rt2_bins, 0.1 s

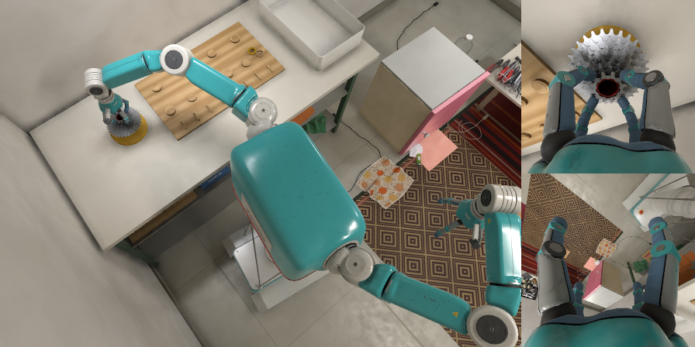R 375 -304 282, 0 0 -100, 0 100 0, 126, tips 0 -73 123, 72 0 123, 0 72 123, -72 0 123. L -364 644 108, 0 -1 -100, -92 -39 0, 48, tips 0 31 123, 31 0 123, 0 -30 123, -30 0 123. Base. Camera -237 -268 1332, 17 33 -93, 87 -49 -1

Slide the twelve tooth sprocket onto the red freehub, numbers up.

0 128 128 128 128 128 128 0 128 128 128 128 128 128 128 128 128 128 128 128 128 128 128 128 128 128 158 128 130 128 130 128 128 128 126 128 126 128 128 128 128 128
